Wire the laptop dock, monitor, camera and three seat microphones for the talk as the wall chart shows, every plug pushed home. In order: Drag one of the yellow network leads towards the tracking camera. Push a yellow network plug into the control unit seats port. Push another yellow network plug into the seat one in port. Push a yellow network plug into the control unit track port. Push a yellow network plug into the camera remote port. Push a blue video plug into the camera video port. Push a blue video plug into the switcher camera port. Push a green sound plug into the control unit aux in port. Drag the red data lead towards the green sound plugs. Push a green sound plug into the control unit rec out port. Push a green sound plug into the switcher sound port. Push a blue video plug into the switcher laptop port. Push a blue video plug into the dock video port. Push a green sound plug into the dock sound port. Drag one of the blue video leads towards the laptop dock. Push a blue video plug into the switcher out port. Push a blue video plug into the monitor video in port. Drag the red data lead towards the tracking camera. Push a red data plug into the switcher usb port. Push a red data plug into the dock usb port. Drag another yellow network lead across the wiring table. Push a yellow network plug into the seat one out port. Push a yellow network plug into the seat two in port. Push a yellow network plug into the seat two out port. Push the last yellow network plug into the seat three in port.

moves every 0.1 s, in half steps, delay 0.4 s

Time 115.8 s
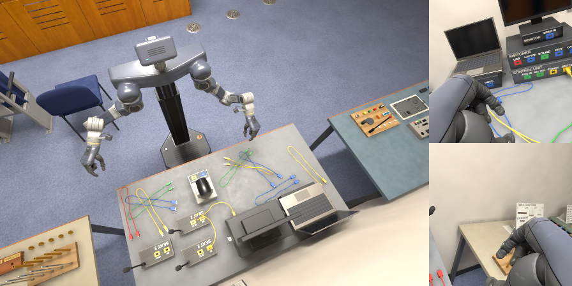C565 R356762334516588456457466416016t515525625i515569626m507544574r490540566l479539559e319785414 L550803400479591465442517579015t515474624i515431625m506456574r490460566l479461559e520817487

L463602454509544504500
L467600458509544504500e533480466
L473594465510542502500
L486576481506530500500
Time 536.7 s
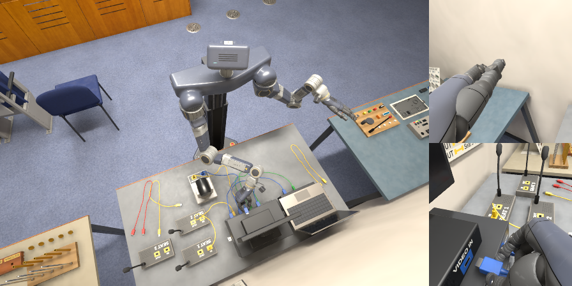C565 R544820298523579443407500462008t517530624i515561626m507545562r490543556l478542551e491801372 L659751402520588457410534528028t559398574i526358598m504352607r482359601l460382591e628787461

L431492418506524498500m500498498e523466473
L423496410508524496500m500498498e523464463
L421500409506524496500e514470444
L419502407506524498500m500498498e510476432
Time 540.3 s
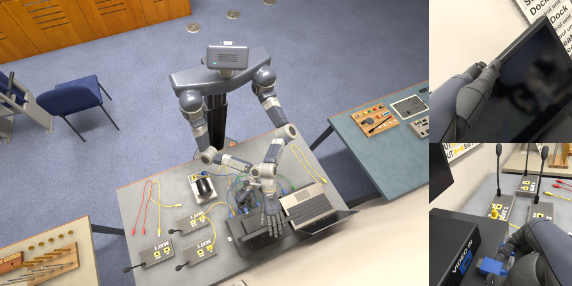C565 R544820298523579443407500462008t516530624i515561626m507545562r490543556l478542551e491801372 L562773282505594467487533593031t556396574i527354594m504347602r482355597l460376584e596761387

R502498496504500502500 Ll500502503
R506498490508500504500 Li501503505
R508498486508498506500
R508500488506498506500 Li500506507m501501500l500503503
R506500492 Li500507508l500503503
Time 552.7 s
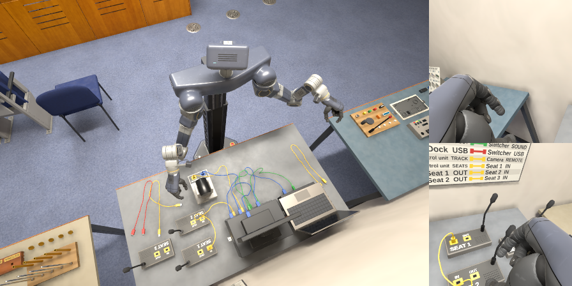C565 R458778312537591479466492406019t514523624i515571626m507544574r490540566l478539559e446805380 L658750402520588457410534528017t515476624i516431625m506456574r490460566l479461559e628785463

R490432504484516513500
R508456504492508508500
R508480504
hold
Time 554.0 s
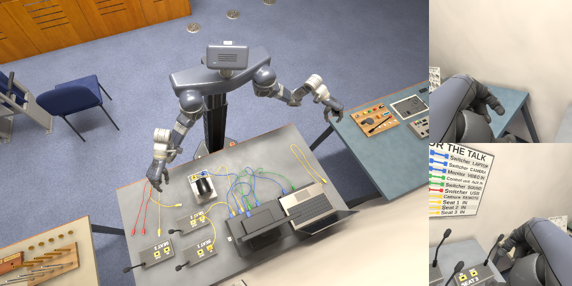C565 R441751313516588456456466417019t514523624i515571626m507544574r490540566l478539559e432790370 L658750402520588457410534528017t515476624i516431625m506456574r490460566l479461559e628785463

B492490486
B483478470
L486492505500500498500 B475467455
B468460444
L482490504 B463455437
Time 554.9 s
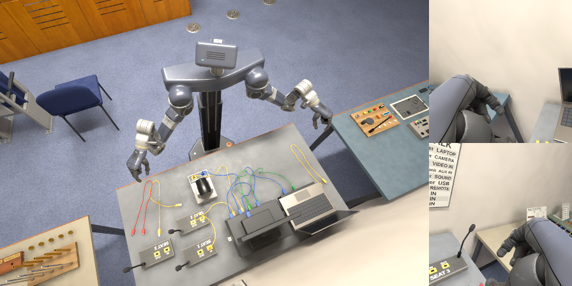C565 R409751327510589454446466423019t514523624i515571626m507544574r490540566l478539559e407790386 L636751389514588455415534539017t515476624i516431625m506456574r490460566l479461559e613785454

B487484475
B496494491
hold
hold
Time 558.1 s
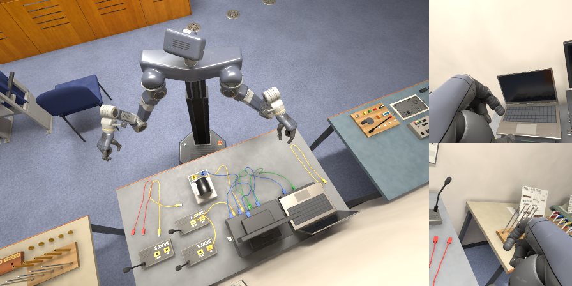C565 R366775359513594470464476410031t516514610i516576608m507544574r490540566l478539559e377802427 L590750373504588453425534557017t515476624i516431625m506456574r490460566l479461559e583785441

R529616486510450513500t500502498i501493497m500500498r500500498l501500499e524514523
R527618487508450514500t500499500i500498500m499500500r500499500l501500500
R529618486507450512500t501502500r500500501
R527618487505450513500t501504499i501497499m499500500r499500500
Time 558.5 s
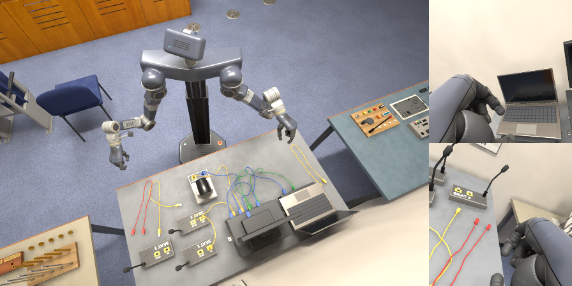C565 R374801356515598487503486401013t517527607i517566608m507544574r490540566l478539559e388810434 L591750373504588453425534557017t515476624i516431625m506456574r490460566l479461559e583785441

R523618488503452514500t501511496i502490496m500500497r500500497l500500498
R520614490501454513500t500501500i500501500m500500501r500500501l500500501
R516606491500458511500i499505502r500500501l500500501
R511584496499470507500m500500502
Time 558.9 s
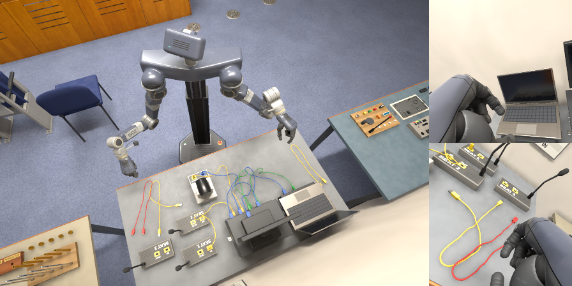C565 R380827353509600498540494409011t517528606i518564607m506544574r490540566l479539559e392812437 L591750373504588453425534557017t515476624i516431625m506456574r490460566l479461559e583785441

R504556499499484503500
R501528502498494501500
hold
hold
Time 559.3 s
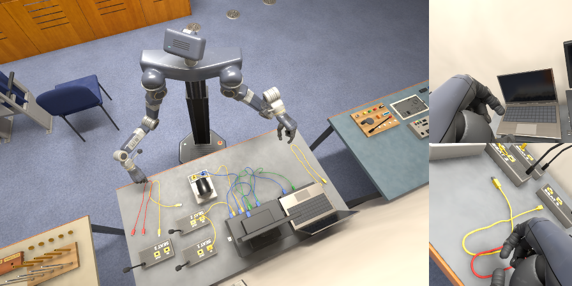C565 R384851350501600501568500426007t518531606i518563607m506544574r490540566l479539560e393812436 L591750373504588453425534557017t515476624i516431625m506456574r490460566l479461559e583785441

hold
hold
hold
R497526497
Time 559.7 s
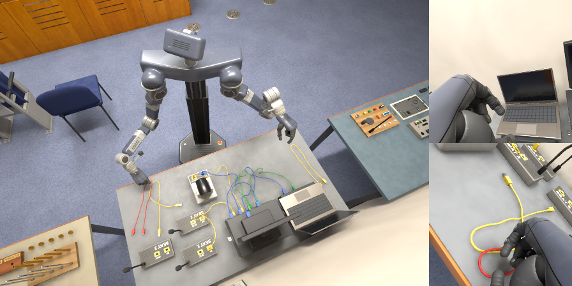C565 R385857350500600500571500430009t518530606i518565608m506544574r490540566l479539560e393812436 L591750373504588453425534557017t515476624i516431625m506456574r490460566l479461559e583785441

R493552494
R491556495
R494544496
R496534500
R498528501
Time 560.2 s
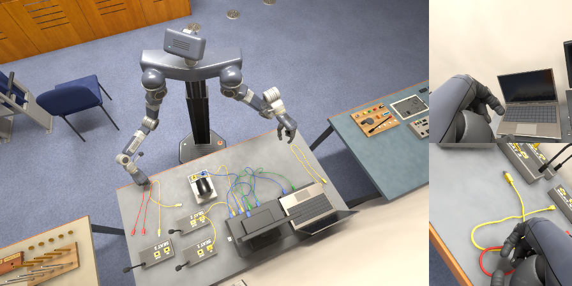C565 R384861350500600500571500430009t518530606i518565608m506544574r490540566l479539560e393812436 L591750373504588453425534557017t515476624i516431625m506456574r490460566l479461559e583785441

R501516502
hold
hold
Rt500499501
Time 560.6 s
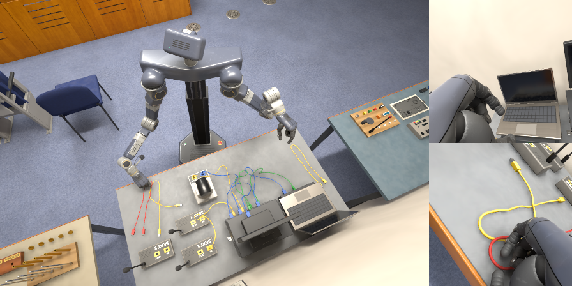C565 R383870349500600500571500430009t518530606i518565608m506544574r490540566l479539560e393812434 L590750373504588453425534557017t515476624i516431625m506456574r490460566l479461559e583785441

Rt500504501i500497502
Ri500496501
Rt500504500
Rt500503500i500495501
hold
Ri500496501
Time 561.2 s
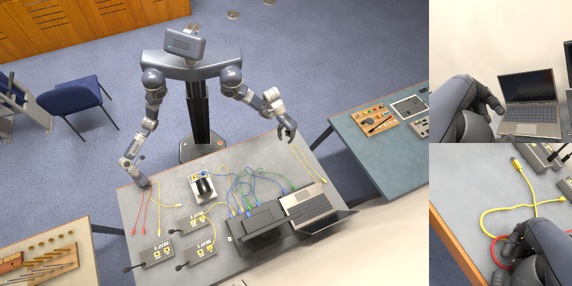C565 R383871348500600500571500429009t518530606i518564607m506543574r490540566l479539560e393812434 L591751373504588453425534557017t515476624i516431625m506456574r490460566l479461559e583785441

Rt500502500i501495500
Rt500502500
Rt500502500i500496501
Rt500503500i500496501
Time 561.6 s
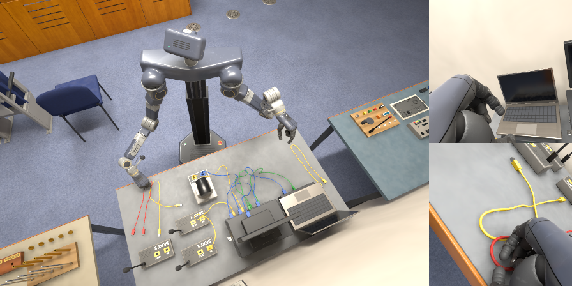C565 R383871348500600499571500429001t518535606i518559608m506543574r490540566l479539560e393812434 L591751373504588453425534557017t515476624i516431625m506456574r490460566l479461559e583785441

Ri500496501
Rt500504500i501496500
Rt500504500i501496500
Rt500505499i501495499
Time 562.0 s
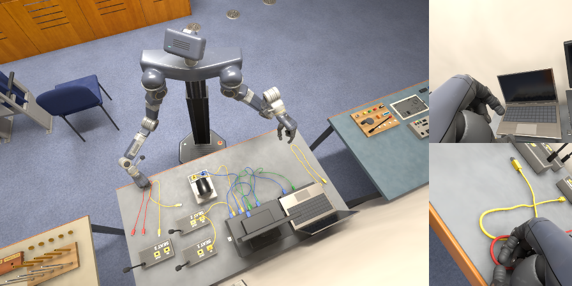C565 R383871348500600500571500429000t518537606i519554607m506543574r490540566l479539560e393812434 L591751373504588453425534557017t515476624i516431625m506456574r490460566l479461559e583785441

Rt500502498i500498499
Rt500505497i500495497m500500497r500500497l500500497
Rl501500497
Rm500500497r500500497
Rm500500497r500500497l501501498
Rm500500497l500500498
Rm500500497r500500497l500500498
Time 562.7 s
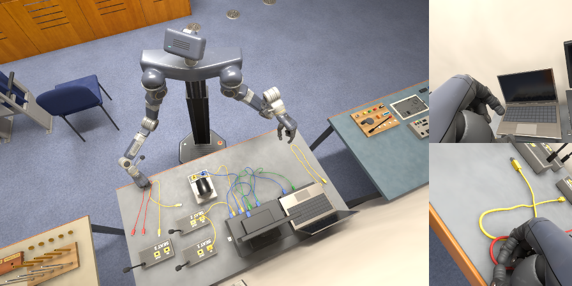C565 R383871348500600500571500429000t518538607i519552608m506543573r490540565l479539559e393812434 L591751373504588453425534557017t515476624i516431625m506456574r490460566l479461559e583785441

R497504503t501506497i501495497m500500497r500500497l500500498
R497496503t501509495i502492496m500500497l500501498e493498503
R499486503t501510495i502491495m500500497r500501498l500501498
R499478503r500501498l500501498
R500472504m500501498
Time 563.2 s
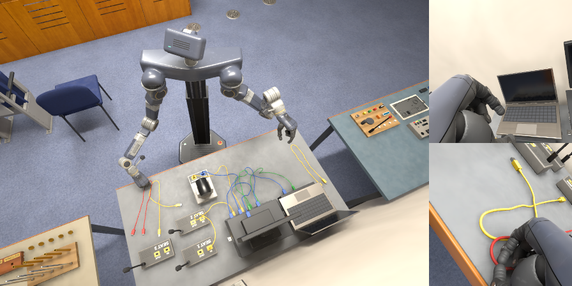C565 R383871348500600500571500429000t518538607i519552608m506544568r490540561l479540555e393812434 L591751373504588453425534557017t515476624i516431625m506456574r490460566l479461559e583785441

R499462503r500501498l500501498
R501452502m500501498
R501452502r500501499
R498460501r500502499
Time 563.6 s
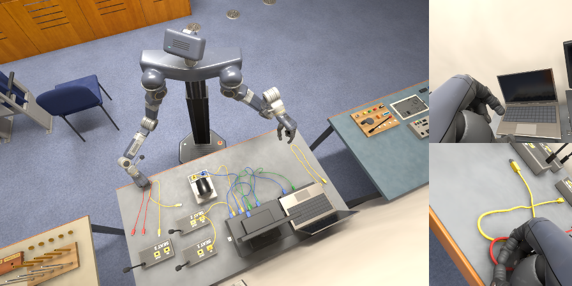C565 R383869349500600500571500430000t517538607i519552608m506544565r490541558l478541553e392812434 L590750373504588453425534557017t515476624i516431625m506456574r490460566l479461559e583785441

R498478501
R499492503
hold
hold
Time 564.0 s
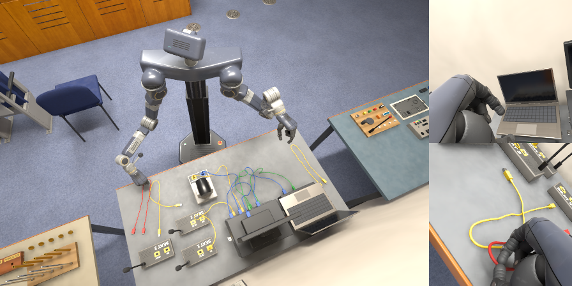C565 R383859349500600500571500429000t517538607i519552608m506545563r490541556l478542551e392812435 L591750373504588453425534557017t515476624i516431625m506456574r490460566l479461559e583785441

R498474490497500499500
R497446477495500498500
R498426468491500499500
R498416462490500497500
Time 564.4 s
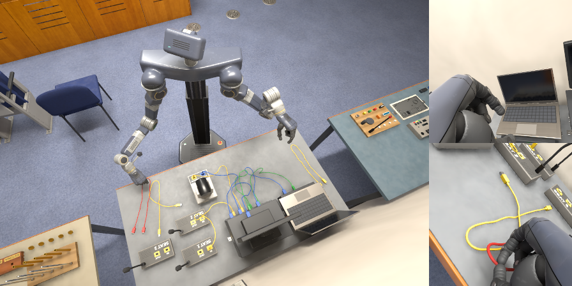C565 R383857349500600500571500429000t517538607i519552608m506545562r490543556l478542551e392811435 L591750373504588453425534557017t515476624i516431625m506456574r490460566l479461559e583785441

R497412460490500497500
R496410463490500497500
R496412463490500497500e468472468
R496412463488500498500e467468466
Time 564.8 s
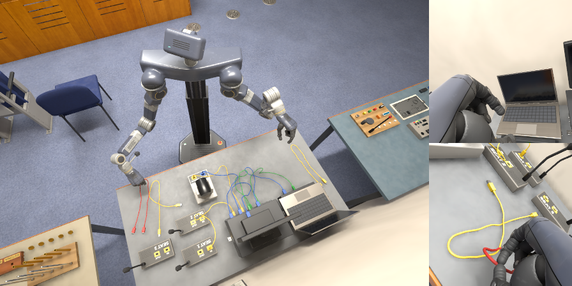C565 R383845343501600495571496430000t517538607i519552608m506545562r490543556l478542551e389810432 L591750373504588453425534557017t515476624i516431625m506456574r490460566l479461559e583785441

R496412463488500498500
R498412462490500497500
R498412462490500497500
R497412467488500498500
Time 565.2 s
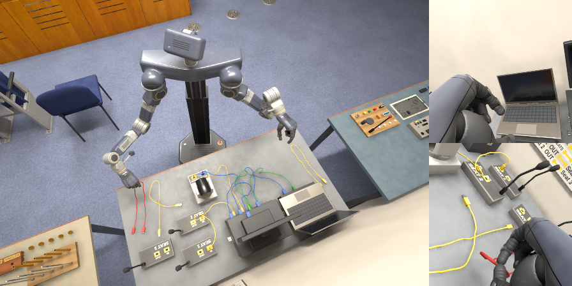C565 R382825334502599488571490430000t517538607i519552608m506545562r490543556l478542551e383804425 L591751373504588453425534557017t515476624i516431625m506456574r490460566l479461559e583785441

R498408475488500498500
R503406486488500498500
R508404503488500496500
R513406516488500496500
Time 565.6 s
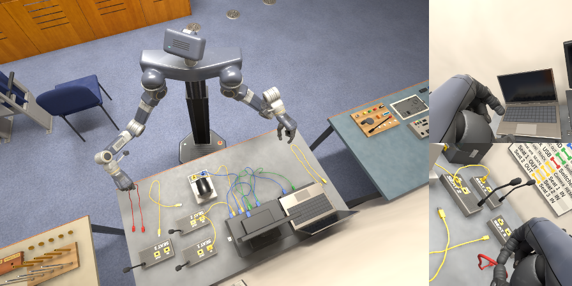C565 R381806325504598481571484431000t517538607i519552608m506545562r490543556l478542551e377797416 L590750373504588453425534557017t515476624i516431625m506456574r490460566l479461559e583785441

R515408526488500498500e483478494
R515408531488500498500
R515410533488500498500
R515410533488500496500
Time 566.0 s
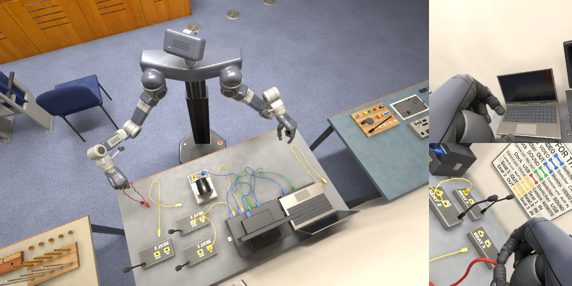C565 R383786323506596472570476433000t517538607i519552608m506545562r490543556l478542551e374790410 L590750373504588453425534557017t515476624i516431625m506456574r490460566l479461559e583785441

R515408533488500496500
R515408533488500498500
R517408532488498498500
R518410534490498497500
